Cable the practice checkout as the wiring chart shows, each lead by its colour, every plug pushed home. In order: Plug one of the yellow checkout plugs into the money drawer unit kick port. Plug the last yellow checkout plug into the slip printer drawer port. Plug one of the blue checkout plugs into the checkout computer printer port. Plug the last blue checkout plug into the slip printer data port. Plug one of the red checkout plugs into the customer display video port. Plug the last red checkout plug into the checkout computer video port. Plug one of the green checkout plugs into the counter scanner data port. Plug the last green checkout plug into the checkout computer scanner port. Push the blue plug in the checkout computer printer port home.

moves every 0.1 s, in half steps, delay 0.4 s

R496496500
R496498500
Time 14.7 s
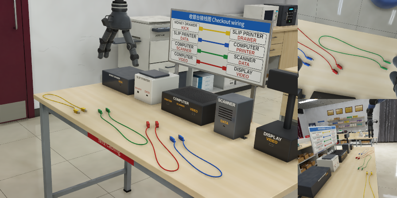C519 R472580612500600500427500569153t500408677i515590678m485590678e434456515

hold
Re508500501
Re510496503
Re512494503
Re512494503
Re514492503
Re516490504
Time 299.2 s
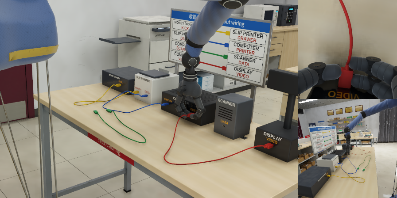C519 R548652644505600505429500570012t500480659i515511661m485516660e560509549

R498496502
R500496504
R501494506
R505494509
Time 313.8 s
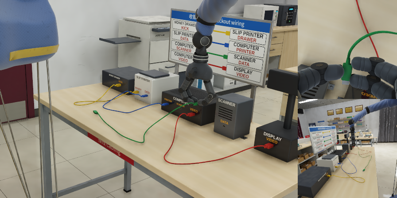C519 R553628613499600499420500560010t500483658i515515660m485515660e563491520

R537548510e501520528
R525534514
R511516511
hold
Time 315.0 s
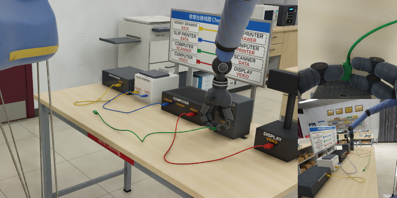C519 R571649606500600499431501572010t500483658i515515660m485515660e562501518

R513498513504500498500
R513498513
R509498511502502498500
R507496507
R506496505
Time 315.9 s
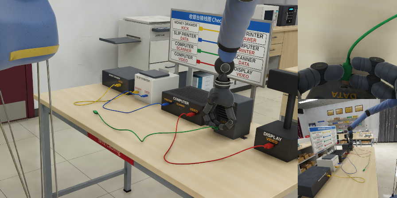C519 R575650609501600502431500573010t500483658i515515660m485515660e562501519

R502498504
R502498504
hold
hold
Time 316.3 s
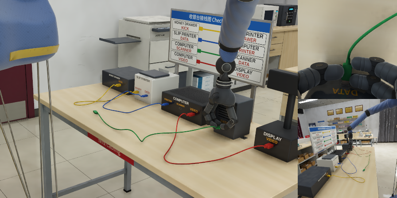C519 R576650610501600502431500573009t500483658i515515660m485514660e562501520

R500498500
R496496498
hold
R498494498
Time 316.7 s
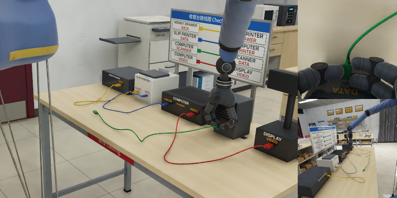C519 R576650610501600502431500573009t500483658i515515660m485515660e562502520

R498492498
hold
R496496500
hold
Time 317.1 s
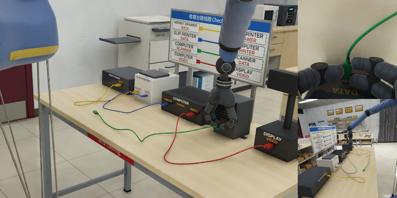C519 R576650610501600502431500573009t500483658i515515660m485515660e562501520

hold
hold
R496496498
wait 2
R498496500
hold
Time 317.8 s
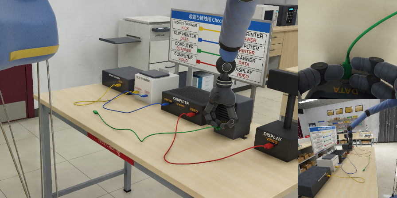C519 R576649610501600502431500573009t500483658i515514660m485514660e562501519

hold
R500496502
hold
R502496504t500512493m500490495
R502496504
R502496502
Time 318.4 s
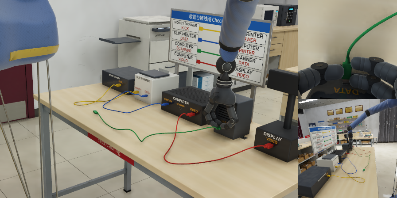C519 R576649610501600502431500573009t500483658i515514660m485514660e562501519

hold
hold
R498496500505502494500
R494498499509506489500
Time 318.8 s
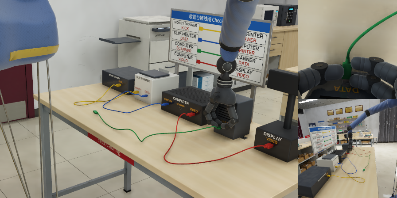C519 R577649610501600502431499573009t500483658i515515660m485515660e562501520

R494498497507504491500
R496496500
R500496502
R502496504
R501496506
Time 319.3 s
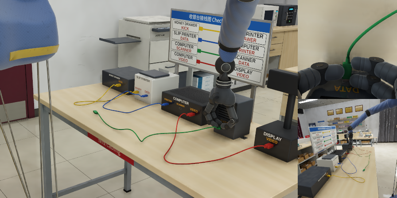C519 R577649610505600504433500574009t500484658i515515660m485515660e562502517

R503496506
hold
hold
hold
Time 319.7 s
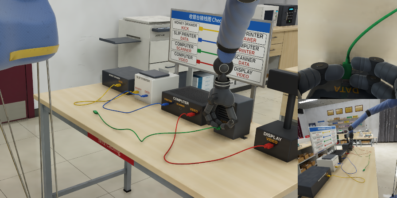C519 R577649610506600506433500574009t500484658i515515660m485515660e562502516

hold
R504496504500496500500
hold
R506496505500496500500
Re501498510
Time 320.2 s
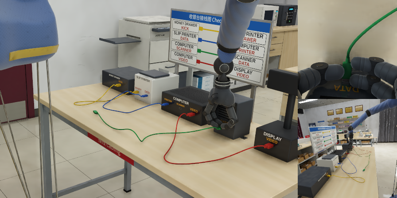C519 R577649611506600506433500574009t500484658i515515660m485515660e562502516

hold
hold
hold
R498496502t500509495i500493497m500492496
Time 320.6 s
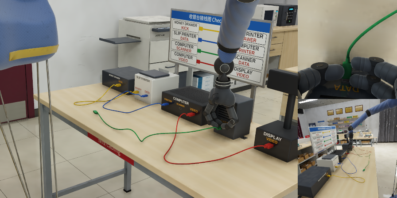C519 R577649611506600506431500572009t500484658i515515660m485515660e562502516

R496496500t500503498i500498499m500497499
Rt500499500i500501500m500501500
Rt500498500i500502500m500502500
Rt500496500i500504500m500504500
Rt500495500i500505500m500505500
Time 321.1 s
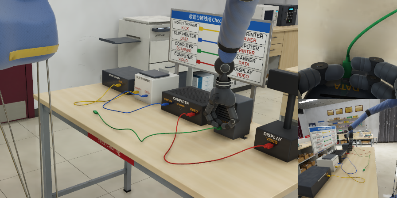C519 R577649611506600506430500572009t500483658i515515660m485515660e562501517

Rt500492500i500508500m500510500
Rm500510500
Rm500509500
R496498500m500503500
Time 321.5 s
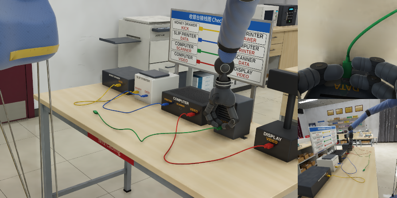C519 R577649611506600506431500572012t500482658i515516660m485516660e562501517

R494502497500498500500m500499500
R490506495
R489508493500498500500
R488506495500498502500
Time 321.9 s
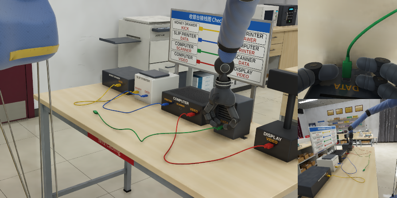C519 R577649611506600506431500572028t500474658i515524660m485526660e562501517

R490506495500498502500
R492504495
R494500497498498500500
hold
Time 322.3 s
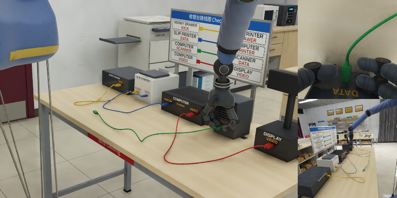C519 R576651610506600506430500571029t500474658i515524660m485525660e562502516

R498496500500500500500
hold
Rt500505500i500495500m500495500
R496498502
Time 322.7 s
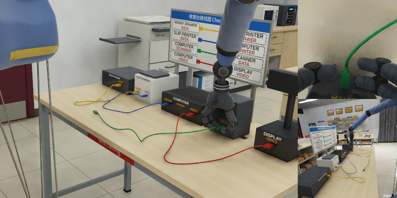C519 R575652609505600505429500570029t500474658i515524660m485525660e562503516

Ri500495500m500495500
R498498502t500503500i500495500m500495500
Ri500495500m500495500
Rt500503500i500495500m500495500
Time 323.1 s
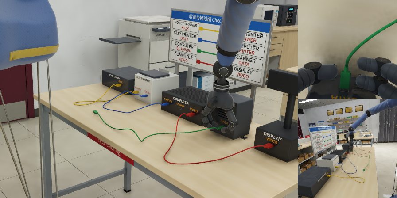C519 R575652609504600505429499570027t500474658i515524660m485524660e562503516

Rt500503500i500495500m500495500
Rt500504500i500495500m500495500
Rt500499500i500495500m500501500
Ri500495500m500501500
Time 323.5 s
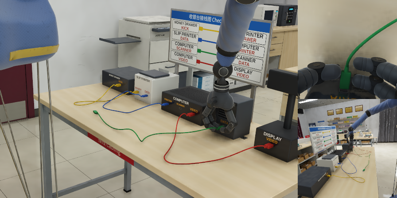C519 R575653610504600505429499570016t500479658i515517660m485518660e562503517

R498496502t500503498i500498498m500497498
R502494502t500509496i500495497m500493497
R504492504i500496497
R505492507t500507497
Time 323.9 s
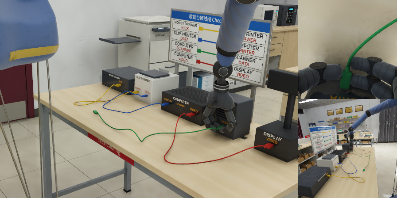C519 R575653610504600505429499570010t500481659i515512661m485515661e562503517

R505492509t500508496i500494497m500493497
R509492511t500509495m500491496
R511494511t500510495i500492496m500490496
R513494513t500511494i500491495m500489495
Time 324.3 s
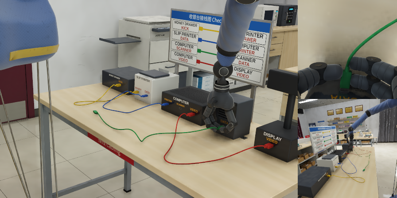C519 R575652610504600505429499570009t500482658i515511660m485515660e562503517

Rt500512494
Ri500490495
hold
hold
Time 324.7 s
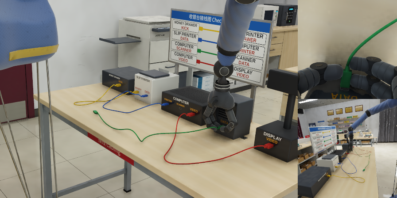C519 R576652610504600505429499570008t500482658i515511660m485514660e562503517

R505492507
R503490506
R505490507
R507490509
hold
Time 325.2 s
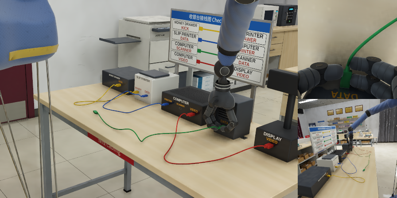C519 R576652611504600505429500570008t500483658i515511660m485514660e562503518

R507490511
hold
hold
R505492507
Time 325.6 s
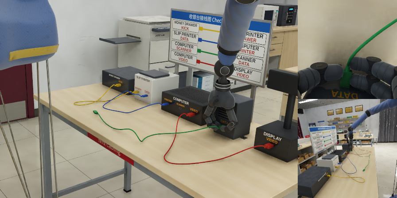C519 R576652611504600505429500570008t500483658i515511660m485514661e562503518

R502492504
R500492502
R496492500
R494492499
R492492497
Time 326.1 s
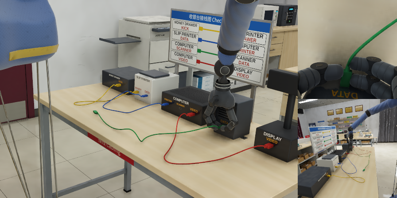C519 R576652611504600505429500570008t500483658i515511660m485514661e562503518

Re500498500
Rt500513493m500488494
hold
hold
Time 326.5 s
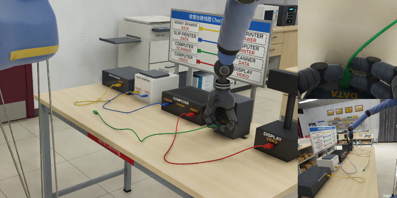C519 R576652611504600505429499570007t500483659i515510660m485514661e562503517

R496494498t500511494i500492496m500490494
R498496500t500504497i500501498m500498496
Rt500495500i500510500m500507498
Rt500492502i500513501m500510499
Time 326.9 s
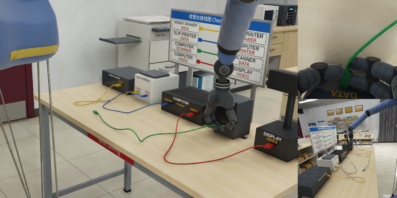C519 R576651610504600505429499570007t500483659i515510660m485514661e562502517

Rt500491502i500513501m500510500
Rt500495500i500507501m500506501
Rm500502500
hold
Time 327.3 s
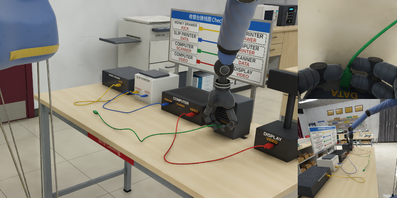C519 R576651610504600505429499570013t500481658i515515659m485517660e562502517

R496492500
R490468497
R481444492
R453432483500496500500e499468466
R426432477500492500500e498468462
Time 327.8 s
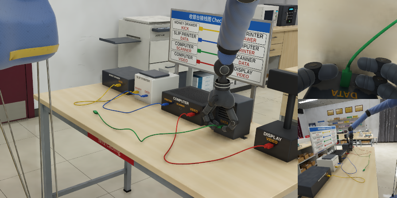C519 R576651610504600505429499570028t500474659i515524660m485524660e562502517

R406442479498484500500e497478466
R397456486498478502500e498488484
R391472507498474502500e503490514
R391482529498474502500
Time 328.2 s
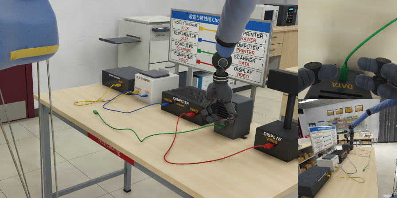C519 R572642609505600506428499569028t500474659i515524660m485524660e562497512

R395492548496474502500
R398498558496474504500
R399502563498474504500e505510589
R401500563498474502500e503508593
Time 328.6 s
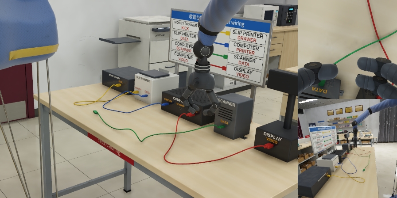C519 R551632607504600506419500558028t500474659i515524660m485524660e561493508

R403498563498474500500e498512598
R401502563498474500500e494516602
R401502563500476502500e488512603
R401500563500476502500
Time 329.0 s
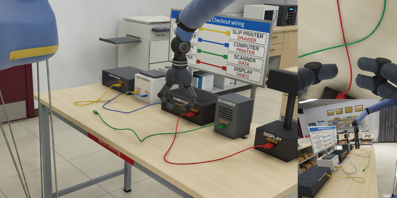C519 R530632618502600505409500542028t500474659i515524660m485524660e563495525

R401500563498474500500
R402500561498474500500
R404500561500474500500e470510604
R403502563500476502500
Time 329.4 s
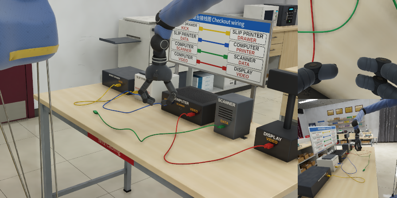C519 R510633632501600504403500524028t500474659i515524660m485524660e561497548

R403500563498476500500
R401502563498474500500
R401500563498474500500e447508605
R404502561500474500500e444508599
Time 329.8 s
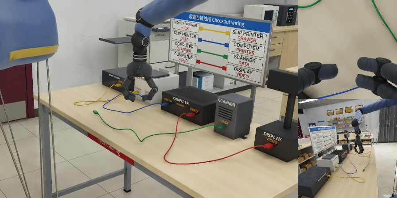C519 R489634645500600503400500505028t500474659i515524660m485524660e556500573

R404506561500474500500e439516594
R402516559500476500500e435524590
R408530553500476500500e434530582
R419544544500476500500e437538568
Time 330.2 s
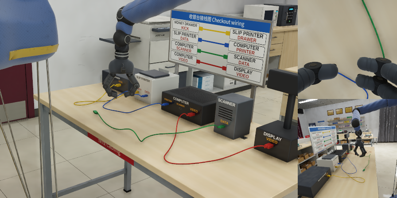C519 R469634658499600501401500487028t500474659i515524660m485524660e545502597

R434546534500480500500e447540551
R452540521500486500500e458534536
R473522511500492500500
R490508503
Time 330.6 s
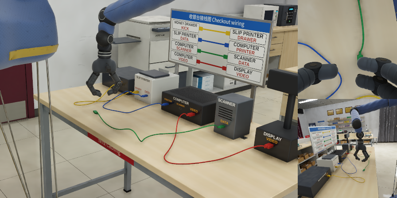C519 R449638671499600500405500468028t500474659i515524660m485524660e530506617

hold
hold
hold
hold
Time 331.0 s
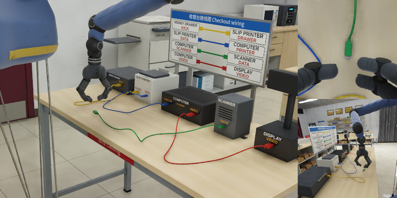C519 R438647677500600499409499458028t500474659i515524660m485524660e521513626

hold
hold
R498498500
hold
hold
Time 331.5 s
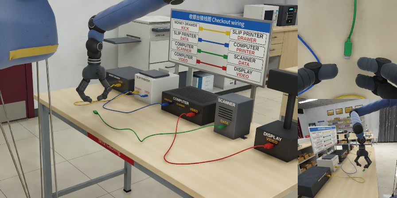C519 R438647677499600500409499458028t500474659i515524660m485524660e521513626

R503518486505500490500
R511538473508500483500
R509546469508502481500
R509542475508502485500
R502534484505500490500
R501526492
R498516500
